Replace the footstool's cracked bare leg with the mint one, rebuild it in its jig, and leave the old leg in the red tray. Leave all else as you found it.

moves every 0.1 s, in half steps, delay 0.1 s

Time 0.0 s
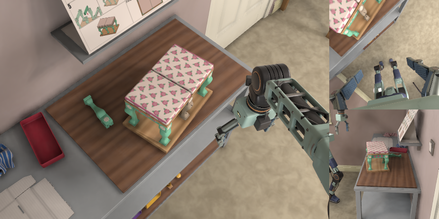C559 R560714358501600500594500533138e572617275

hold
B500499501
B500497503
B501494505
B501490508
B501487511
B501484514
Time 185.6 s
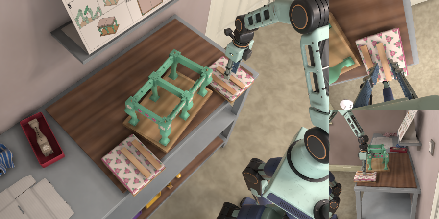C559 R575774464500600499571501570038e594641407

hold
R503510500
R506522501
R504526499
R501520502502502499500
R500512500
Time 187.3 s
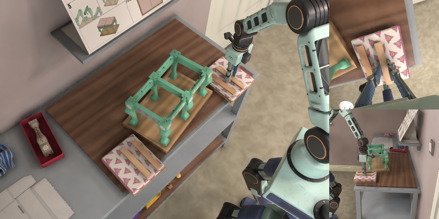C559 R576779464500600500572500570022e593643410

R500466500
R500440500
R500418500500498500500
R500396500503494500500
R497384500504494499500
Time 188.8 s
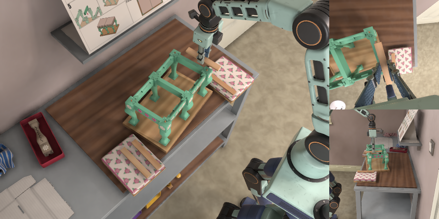C559 R537737453504599512559488580022e587629385

R423508478503498500500
R450514486
R478516495
R493514498
R500510500
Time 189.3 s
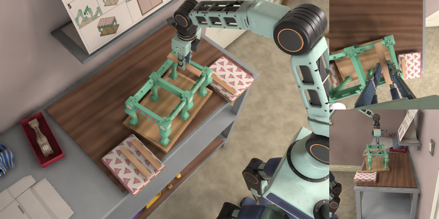C559 R522740449504599514558486580022e577633385

hold
hold
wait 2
R503508500
R504514499
R503514500
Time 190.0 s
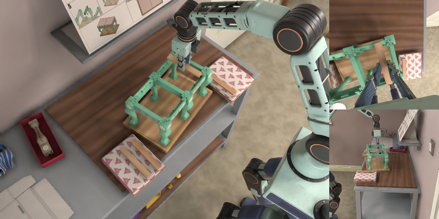C559 R522741449504599514558486580022e577634385

R502508499
R503506497
R506504495
R503504497496500495500
R500506500494500492500
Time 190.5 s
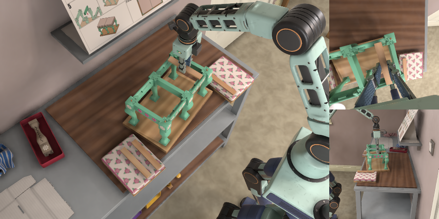C559 R523744448504599514558486580022e577634385

R494506499493500495500
R495504497493500501500
R497502500489500509500
R501504504484500513500
R502506506486500511500
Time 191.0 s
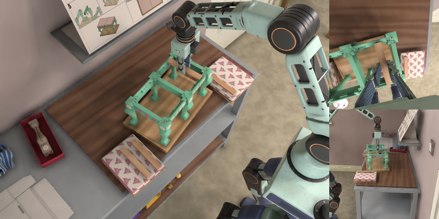C559 R522745448505600507557491581022e576637389

R502508506491500505500
R500506503
R501504502
R500502500
hold
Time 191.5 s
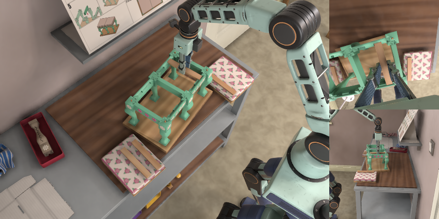C559 R523746449500600499558500582022e578638393

hold
hold
R501500502500500500516
hold
R500500500
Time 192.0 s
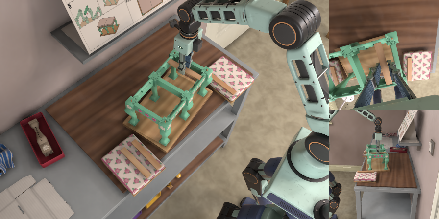C559 R523746449500600500558500582030e578638393

hold
R500498500
R500482500
R503466500
R517458502500502500500
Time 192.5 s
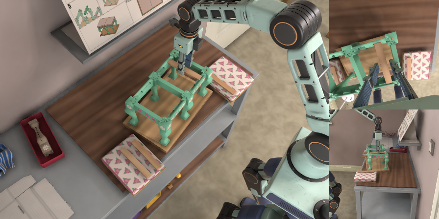C559 R523744449500600500558500582038e578638393

R535462505500506500500
R564476512500510500500
R591490517500512500500
R610500519498514501500
R613506519500514500500
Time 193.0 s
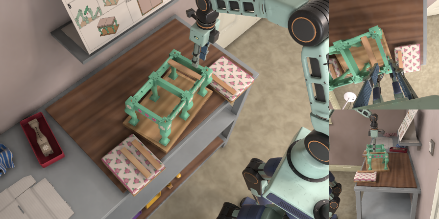C559 R539737452500600500564500577038e586631389

R605520518500512500500
R587536515500510500500
R564558512
R545578508500502497500
R524600504
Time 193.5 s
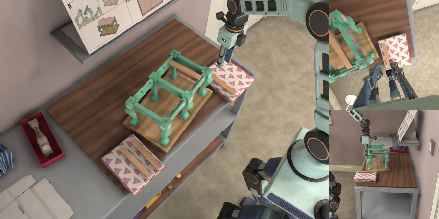C559 R563747456499600500570501571038e596628390

R510608502
R502598499
R499574498
R499548498
R500526500
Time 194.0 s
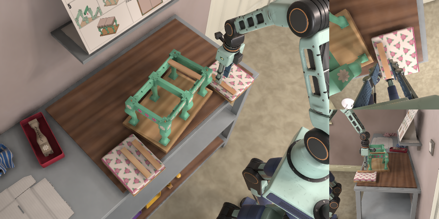C559 R565772456500600500570500571038e590637402

R500510500
hold
hold
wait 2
R503510500
R504520502
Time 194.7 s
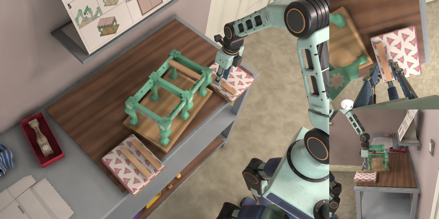C559 R565774456500600500570500571038e589639403

R503524500
R501520502
R502514499
R500504500
hold
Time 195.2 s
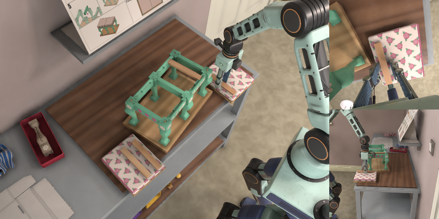C559 R565779456500600500570500571038e588642406

R500500500500502500462
hold
R500500500500500500500
hold
hold
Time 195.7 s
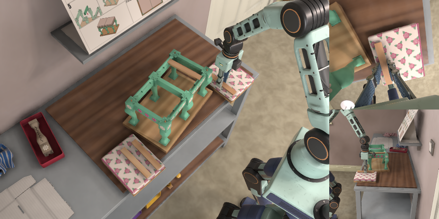C559 R565779456500600500571500571022e588642406

hold
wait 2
R500484500
R500466500
R500442500
R498422501502498499500
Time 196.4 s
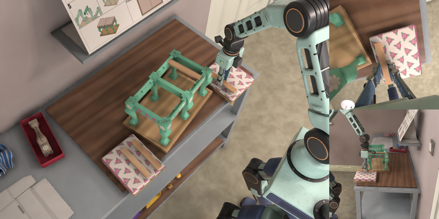C559 R565776456500600500571500571022e589640404

R498400501502496499500
R497388500504494499500
R490390498506492498500
R478402492506492498500
R453426484505492496500
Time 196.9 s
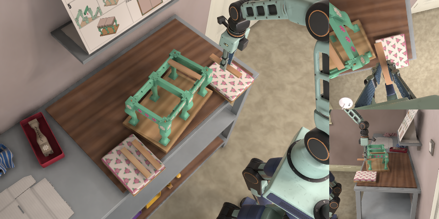C559 R564746456501600505567496574022e595628390

R431452476505492496500
R408476466507492497500
R393492460507492499500
R385500457506492498500
R388502460506494498500
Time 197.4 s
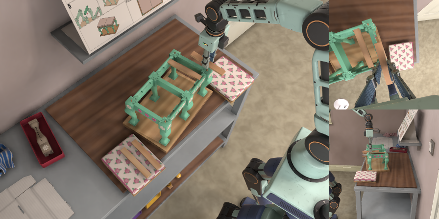C559 R541737448503599511561490578022e591626382

R393502460504494499500
R406502463503496500500
R429508473
R456514484
R479516494
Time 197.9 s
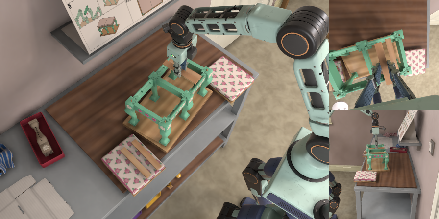C559 R517738439505599514558486580022e577631380

R494514499
R500508500
hold
hold
R500508500500498500500
R501516502
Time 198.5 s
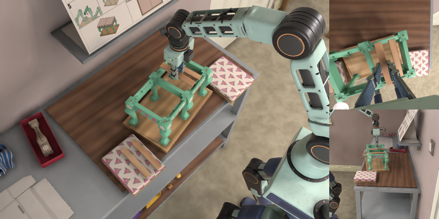C559 R515741438504599514559487580022e575633381

R501516502
R500510500
R503504497
R505502496
R503504497496500495500
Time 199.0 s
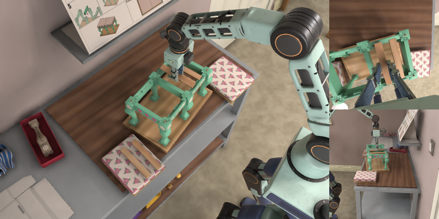C559 R515744438504599514558487580022e575634382

R499508498494498492500
R496508498493498495500
R496504498494500499500
R498504501491502508500
R499504506484500513500
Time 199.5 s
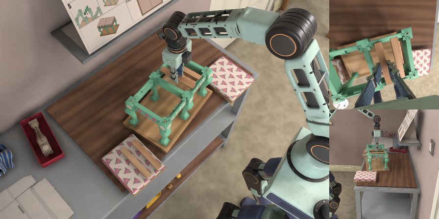C559 R515745438507599509557488581022e573636384

R502506506486500511500
R504506505491500508500
R501506502
R500506500
hold
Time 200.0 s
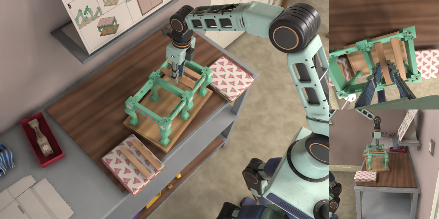C559 R515746439499600499557501582022e576636389

hold
R500502500499500498516
hold
hold
hold
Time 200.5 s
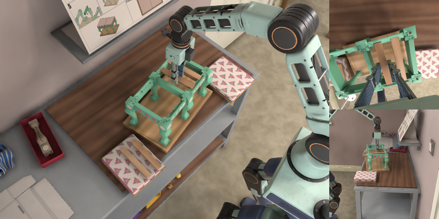C559 R515747439500600499557501582031e575637389

R500496500
R500482500
R499464498
R493458485501502502500
R484462467500504500500
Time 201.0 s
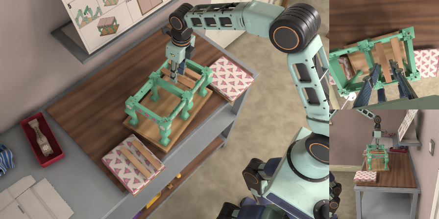C559 R515743439500600499557501582038e576636388

R471478439500506500500
R459492415500508500500e495488468
R453498394500510500500
R449500387500512500500
R448500385500512500500
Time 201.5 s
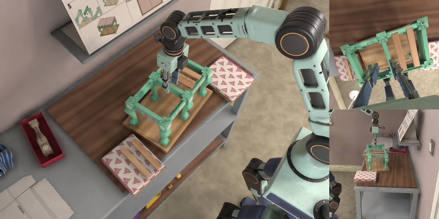C559 R507738420500600500562500578038e576632380

R447500384499512498500
R448500388499512498500
R449506389500512500500
R456518402498510501500
R462534415498506501500
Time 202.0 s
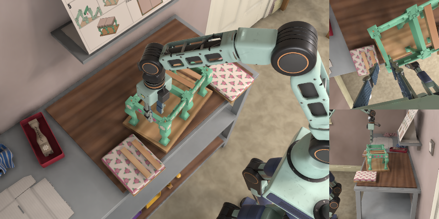C559 R492738389501600501571499570038e569632368

R470556437498504501500
R479578455
R490598478
R495610491
R500600497
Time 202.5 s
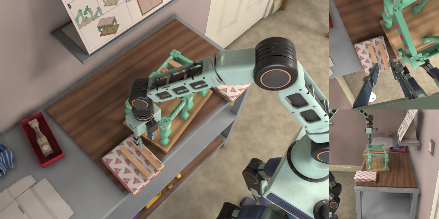C559 R485755374500600500574500568038e559639364

R502578499
R501548502
R500524503
R501510502
hold
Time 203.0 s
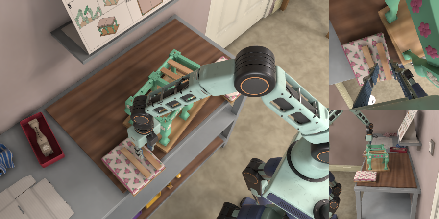C559 R485774373500600500573500568038e552647365

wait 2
R500500500
R500502500
R500510500
R501518502
R501522502
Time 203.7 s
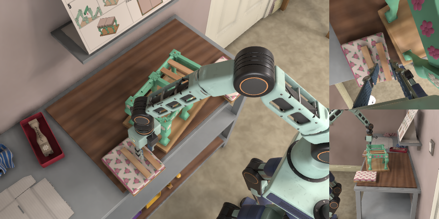C559 R485775373500600500573500568038e551648365

R501520502
R500512500
hold
hold
R500500500500502500462
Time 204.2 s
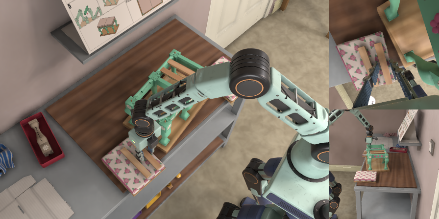C559 R485779374500600500573500568038e550650365

hold
hold
hold
hold
hold
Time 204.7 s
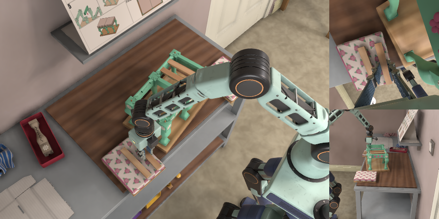C559 R485779374500600500574500567022e549650365

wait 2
R500482500
R500462500
R500434500500498500500
R500410500498496501500
R500388500497494503500
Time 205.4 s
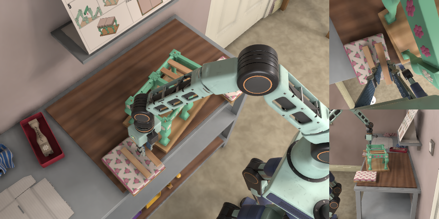C559 R485768374499600500573501568022e553646365

R500378503497490505500
R505386519497488505500
R513410538497488505500
R523442569495490507500
R533468592495490507500
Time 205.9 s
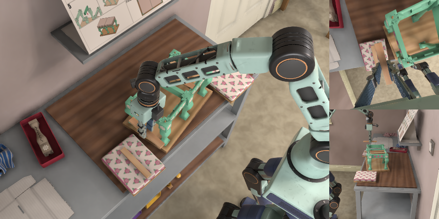C559 R487740379494600497566507575022e568633366

R541488614495488507500
R543496622498488507500
R542500618498490507500
R540502609498494504500
R531508583
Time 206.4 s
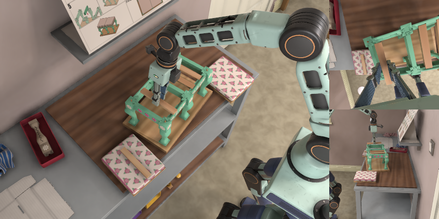C559 R499737410488599491558514580022e577631378

R523514556501498502500
R510516528503498500500
R502514509
R498510501
hold
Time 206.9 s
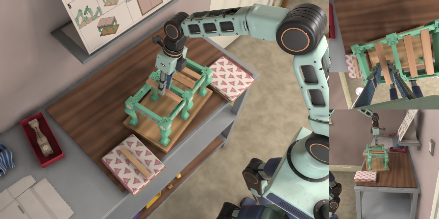C559 R502741420488599492557514581022e578633384

hold
hold
R499506498
R497512500498498501500
R498514501
R500510500
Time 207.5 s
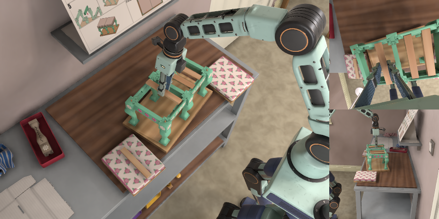C559 R502742420488599491556514581022e577634385

R503504497
R505502496
R503504497498500494500
R502508499495500491500
R500508503497500493500
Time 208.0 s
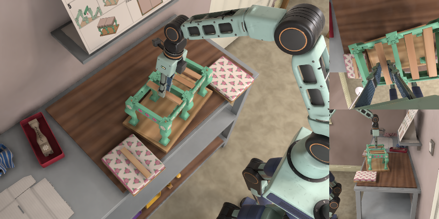C559 R503744420489599490556514581022e577634386

R501504507502500496500
R500504503512500493500
R497506497517500489500
R495506494514500489500
R497506497508500494500
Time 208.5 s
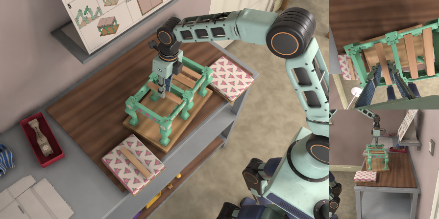C559 R502745420497600495557506582022e572636384

R499506498503500497500
R499506498
hold
hold
R500502500
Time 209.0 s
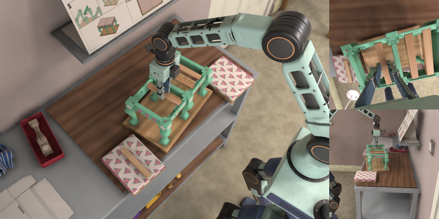C559 R502746420500600499557501582022e570637382

hold
R500502500500500500516
hold
hold
hold
R500496500
